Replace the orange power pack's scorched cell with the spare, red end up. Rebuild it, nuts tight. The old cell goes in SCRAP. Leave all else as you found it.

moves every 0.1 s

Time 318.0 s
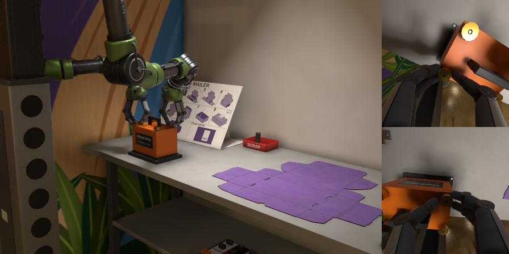C513 R481584643501600500586499449022t500479645i512519647m488518646e448525560 L444585651499600500594501466021t500520645i512482647m488482646e351525621

R499499499500479501500i500499500 L500499499500479498500t500496499i500504499m500503499
Rt500499500m500499500 Lt500491496i500508497m500508497
Rt500504498i500495498m500496498 Lt500488495i500510496m500511496
Rt500511495i500490496m500491496 L500499499t500488495i500510496
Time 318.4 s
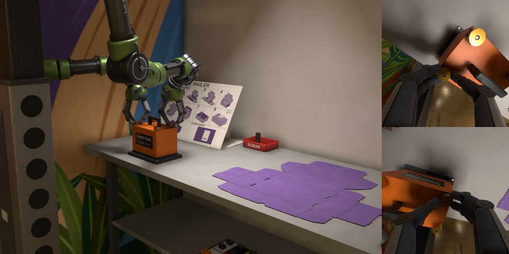C513 R480584643500600500591500459019t500481645i512518647m488517646e450524563 L445585651500600500597500477015t500516644i512485646m488484646e348525620

Rt500516493i500485494m500486494 Lt500488495i500511496m500510496
R499499500m500487495 Lt500487495i500512496m500512496
Rt500513495
Lt500487495
Li500512495
L500498499
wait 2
R499499500501520500500 L500498498500520500500
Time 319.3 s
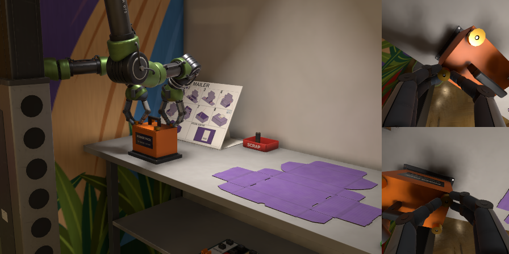C513 R480584643500600500591500459014t500485643i512515645m488515645e450524563 L445585651500600500597500477014t500515644i512485646m488485646e348525620

R500499500501539500500 L499498498500540500500t500489496i500511496m500511497
R500499500500556500500 L499498498500556500500
R500498500500562500500 L499498498500562499500
R500498500501565500500 L500498498499565499500t500490496i500509497m500509497
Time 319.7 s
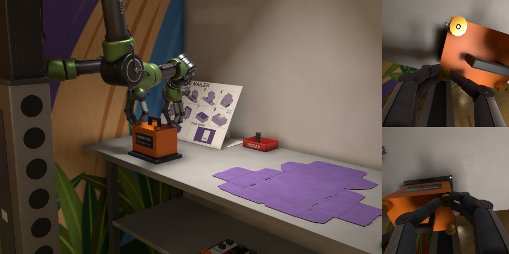C513 R481584643500600499562499421013t500484643i512515645m488515645e446526557 L444585651499600501576501435014t500516644i512485646m488485646e354526622

R500499499501565499500 L500498498499565500500t500491497i500508497m500507497
R500499499501565499500 L499498499499566500500t500492497
R500498499502562499500t500510496i500491497m500491497 L499498499499562500500t500494498i500506498m500505498
R499498500502546499500t500504499i500497499m500497499 L499498499499547500500t500498499i500502499m500502499
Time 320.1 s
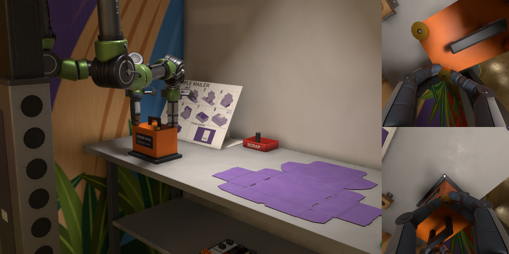C513 R481584643500600499496499400014t500484643i512515645m488514645e441526549 L444585651500600501515501401014t500516644i512485646m488485646e365526627

R499498500502524499500t500499500i500501500m500501500 L500498499499525500500t500501500i500499500m500499500
R498499500501493500500t500498500i500502500m500502500 L500499499500493500500t500502500i500498500m500498500
R498499499500466500500t500497500i500503500m500503500 L501499499500466500500t500503500i500497500m500497500
R498499499500448500500t500497500 L500500500501447500500t500504500i500496500m500497500
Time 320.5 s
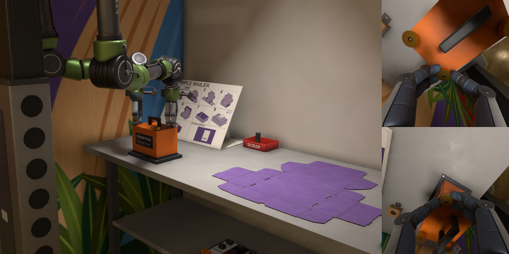C513 R481584643500600500483500402018t500482644i512518646m488517646e440526548 L444584650500600500501500400019t500518644i512483646m488482647e366526628

R498499500500439500500m500502500 L500499500500438500500t500504500i500494500m500494500
R499499500501435500500 L500499500500435500500t500504501
R499499500501434500500t500496502i500497501m500497501 L500499499500434500500t500498501i500504500m500505500
R499499500501434501500t500499501i500499500m500499500 L500499499500435499500i500504500m500505500
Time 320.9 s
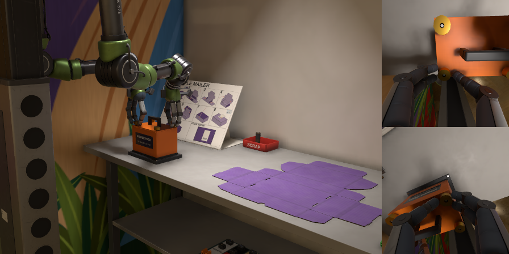C513 R481584643501600499553499415023t500479644i512519646m488518646e444526555 L445584651499600500568501427027t500522645i512478646m488478647e357526623

R499498500501437501500t500506499i500494499m500495499 L500499499500438499500t500496500i500505500m500505500
R499498500501453501500t500515495i500489496m500490496 L500499499500454498500i500501500
R499498500500475501500t500518493i500486495m500487495 L500499499500476498500t500493497i500506498m500506498
R499499501500507501500 L499499499500507499500t500487495i500511496m500511496
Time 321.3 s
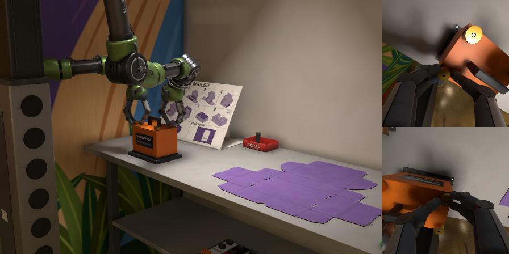C513 R480584643500600500590500455015t500484643i512517646m488515645e449525562 L445585651499600500596501473018t500518645i512482646m488482647e349525620

R500498501500535500500i500485495m500487496 L499499499500534500500t500483493i500514495m500515494
R500498501500553500500 L499499498500553500500
R500498500500562500500 L499499498500562499500t500484493m500514495
R501499500501564500500t500512496i500488496m500490497 L499499498499565499500
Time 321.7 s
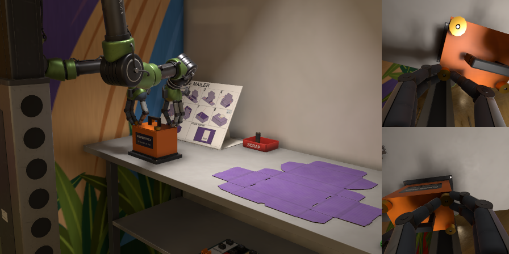C513 R481584643500600499562499421014t500483643i512516646m488514646e446526556 L444585651499600501576501435015t500516644i512485646m488484646e355526622

R501499500501565499500t500509497i500491496m500493497 L499499499499565499500
R500499500501565499500t500511496i500490496m500492497 L499498499499566500500
R500499500501562499500t500510497i500492497m500494498 L499498499499562500500t500488496i500509497m500510497
R500498500502546499500t500504499i500497499m500498499 L499498499499547501500t500496499i500503499m500503499
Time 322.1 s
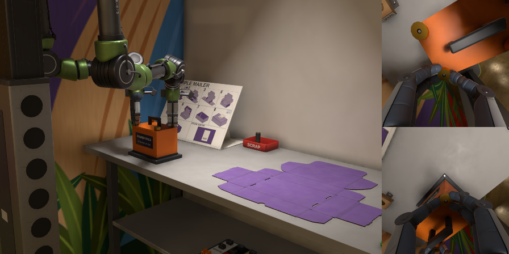C513 R481584643500600498497498400015t500483644i512515646m488513646e441526550 L444585651500600501515501401015t500516644i512485646m488484646e365526627

R500498500502525499500t500499500i500501500m500501500 L500498499499524501500t500501500i500499500m500499500
R499499499501493499500t500498500i500502500m500502500 L500499499500493500500t500502500i500498500m500498500
R499499499500466500500t500497500i500503500m500503500 L500499499500466500500t500503500i500497500m500497500
R499499499500447500500t500496500i500504500m500503500 L500500499500447500500t500503500i500496500m500497500
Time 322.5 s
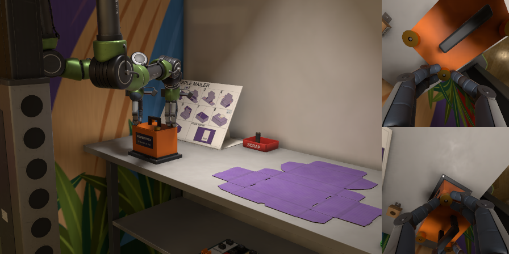C513 R481584643500600499488499401020t500480644i512518646m488516646e440526548 L444585651500600501507501400020t500519644i512482646m488481647e366526628

R498499500501439500500i500503500m500503500 L500499499500439500500i500497500
R498499501501436501500 L500499500500435500500t500502500i500497500m500498500
R499499501501434501500t500502501i500496500m500498500 L500499500500435499500t500498501i500503500m500504500
R499498501501434501500 L500499500500435499500m500505500
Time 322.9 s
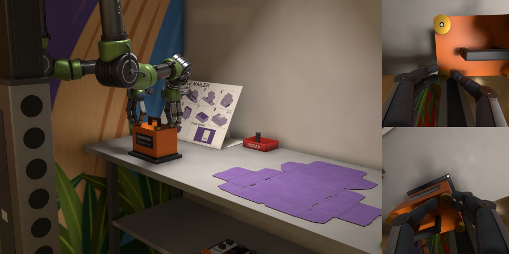C513 R481584643501600499552499415025t500478644i512520646m488518646e444526555 L445585651499600500568501427024t500521645i512479646m488479647e357526623

R499498500501437501500 L500499500500438498500t500497501
R499498500501453501500t500504500i500501500 L500499499500454498500t500499500i500501500m500502500
R499498500501475501500t500501500i500498499 L500499499500475498500t500492497i500506499m500506498
R499499500500507500500t500506498i500493498m500495499 L500499498500507499500t500485494i500511497m500511496
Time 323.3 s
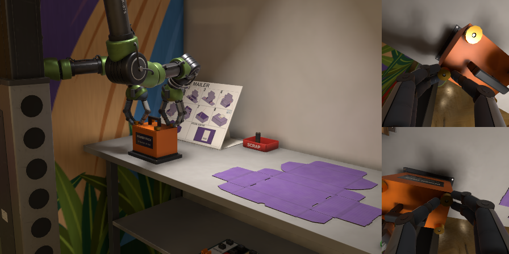C513 R481584643500600500588500453020t500481645i512519647m488517646e449525562 L445585651499600500596501470019t500518645i512482646m488483647e349525620

R500499500500534500500t500512495i500488496m500490496 L499499498500534500500t500483493i500513496m500514495
R500500500500553500500t500516493i500485495m500486495 L499499498500553500500t500486494m500512496
R500499500500562500500 L499499498500562499500t500489496i500510497m500510497
R500499499501565500500t500515494i500487495m500487495 L499499498499565499500t500493498i500506498m500506498
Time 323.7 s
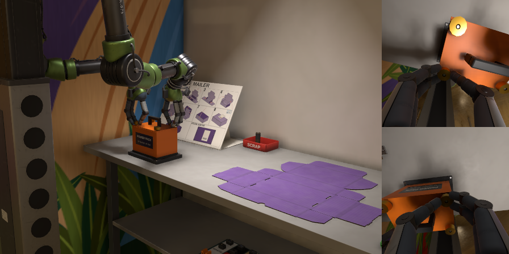C513 R481584643500600499569499427014t500484644i512515646m488515646e446526557 L445585651499600501581501441014t500516644i512484646m488485646e355526622

R499499499501566500500 L499498498499566499500t500494498i500505498m500505498
R500499499501566499500t500514494 L499498499499566500500t500495498i500505498m500504498
R500499500502562499500t500511496i500491497m500491497 L499499499499562500500t500496499i500503499m500503499
R500498500502546499500t500504499i500497499m500497499 L499498499499546500500t500498500i500501500m500501500
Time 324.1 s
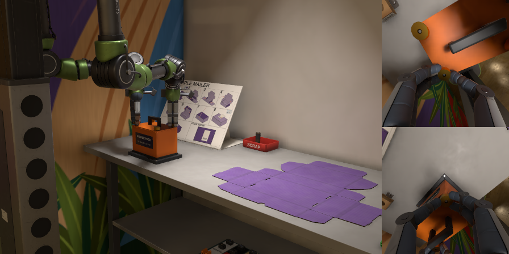C513 R481584643500600498496498400013t500484644i512515646m488514646e441526549 L444585651500600501515501401015t500517645i512484646m488485646e365526627

R499498500502524499500t500499500i500501500m500501500 L500498499499524500500t500501500i500499500m500499500
R499499500501493500500t500498500i500502500m500502500 L500499499500493501500t500502500i500498500m500498500
R498499500500466500500t500497500i500503500m500503500 L501499499500466501500t500503500i500497500m500497500
R498499500500448500500t500496500i500504500m500504500 L500500500500447500500t500504500i500496500m500497500
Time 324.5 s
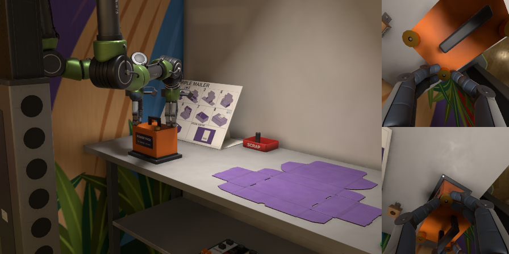C513 R481584643500600500483500401018t500482644i512517646m488516646e440526549 L444584650500600500501500400019t500518645i512482646m488482647e366526628

R498499500501439500500 L500499499500439500500t500505500i500495500m500494500
R499499500501436500500 L500499500500436499500
R499499500501434500500t500501501i500496500m500497500 L500499499500435499500t500496500i500505500m500504500
R499498501501434501500 L500499500500434499500t500496500i500505500m500505500
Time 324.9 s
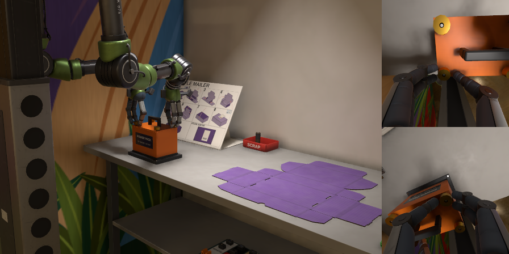C513 R481584643501600499552499415024t500479644i512520646m488519646e444526555 L445584651499600500568501427027t500522645i512478646m488478647e357526623

R499498500501437501500t500502501 L500499500500437499500t500496500i500505500m500505500
R499498500501453501500t500504500i500501500 L500499499500454498500m500502499
R499498500501472501500t500503499i500497499m500498499 L500499499500473498500t500492497i500506498m500506498
R499499500t500508497i500492498m500493498 Lt500485494i500511496m500512496
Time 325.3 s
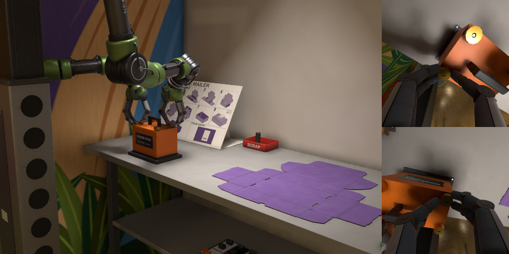C513 R480584643500600500590500456019t500482645i512519647m488517646e449525562 L445585651500600500596500473018t500517645i512483646m488482646e349525620

Rt500514494i500486495m500488496 Lt500485494i500512496m500513496
Rt500515493i500485494m500486495 Lt500487495i500511496m500511496
Rt500515494i500484495m500486495 Li500512496m500511496
Ri500485495 Li500511496
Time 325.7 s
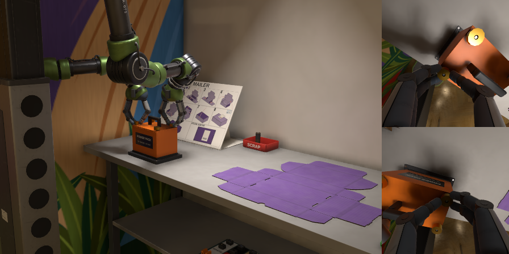C513 R480584643500600500591500459015t500484644i512517646m488515646e450524563 L445585651500600500597500477014t500515644i512484646m488484646e348525620

Lt500489495
R499499500500503500500 L499499499500503500500
R499499500500520500500 L499499499500519500500
R500499500500539500500 L499499499500538500500
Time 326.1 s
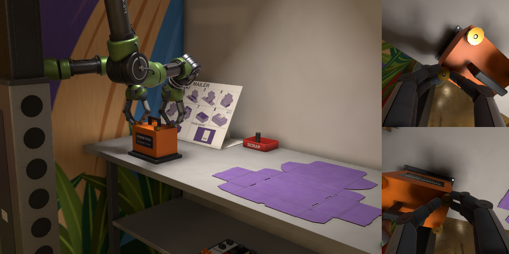C513 R481584643500600500589500455014t500484644i512516646m488515646e449524562 L445585651500600500596500472014t500515644i512484646m488484646e349525620

R500499500500555500500t500513495i500486495 L499499498500554500500
R500499500500562500500 L499499498500562500500
R500499500501564500500t500513495i500487495m500489496 L499499498499565500500
R500499500501565499500t500512495 L499499499499566500500
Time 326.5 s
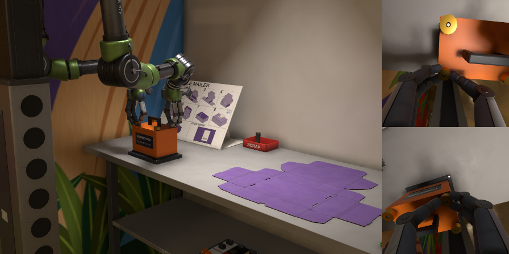C513 R481584643500600499555499416014t500484644i512516646m488515646e444526554 L444585651499600501570501428014t500516644i512485646m488485646e357526623

R500499500501565499500i500488495m500490496 L499498499499566500500t500487495
R500499500501562499500t500509497i500491497m500493498 L499498499499562500500t500490496i500508497m500508497
R500499500502546499500t500503499i500497499m500498499 L499498499499546500500t500497499i500503499m500503499
R499499500502525500500t500499500i500501500m500501500 L500498499499524500500t500501500i500499500m500499500
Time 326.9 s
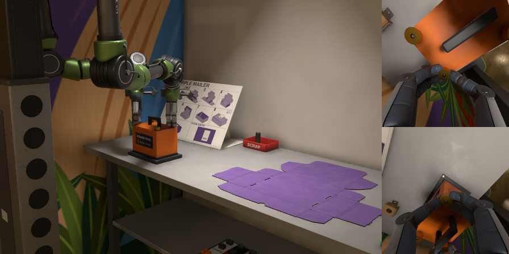C513 R481584643500600499483499401016t500483644i512516646m488515646e440526549 L444585651500600501502501400015t500516644i512485646m488484646e367526628

R499499500501493500500t500498500i500502500m500502500 L500499499499493500500t500502500i500498500m500498500
R498499499500466500500t500497500i500503500m500503500 L501499499500466500500t500503500i500497500m500497500
R498499499500447500500t500496500i500504500m500504500 L501499500500447500500t500504500i500496500m500496500
R498499500501439500500t500495500i500505500m500505500 L500499499500439500500
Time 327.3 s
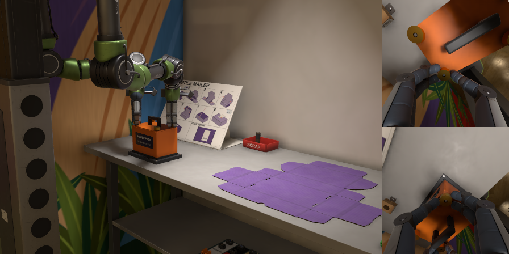C513 R481584643500600499503499400022t500480644i512520647m488518646e441526549 L445585650500600500522500402021t500519644i512481646m488481646e364526627

R499499501501436500500t500496501m500505500 L500499500500436500500i500497500m500497500
R499499501501434501500t500502501i500495500m500496500 L500499499500435499500t500499501i500504500m500503500
R499498501501434501500t500503501i500495500m500496500 L500500500500434499500i500504500
R499498501501437501500t500504500i500495500 L499499500500438499500t500498501
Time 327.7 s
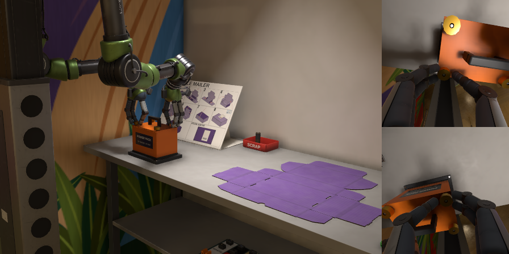C513 R481584643501600499567499426023t500479645i512519647m488519646e446525557 L445585651499600500580501440022t500520645i512482646m488481646e354526622

R499498500501453501500t500502500i500499500m500500501 L500499499500454498500i500499500m500500501
R499499500501475501500t500505498i500496498m500497499 L500499499500476498500t500497499i500503499m500502499
R499499500500507501500t500511496i500491497m500491497 L500499498500507499500t500491496i500508497m500507497
R500499500500534500500t500516493i500486495m500486495 L499499498500534500500t500485493i500513495m500512495
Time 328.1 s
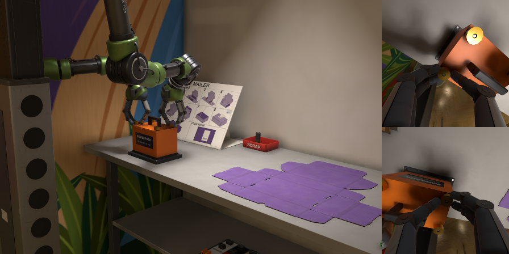C513 R481584643500600500589500454017t500483644i512517646m488518646e449525562 L445585651500600500596500471018t500517644i512483646m488482646e349525620

R500499500500553500500t500515494i500486495m500485495 L499499498500553500500t500486494i500513496m500512496
R500499500500562500500t500512495i500489496m500487495 L499499498500562499500t500486494i500514495m500512496
R500499500501565500500t500509497i500492497m500491497 L499498499500565499500
R500499500501565500500 L499498499499565499500
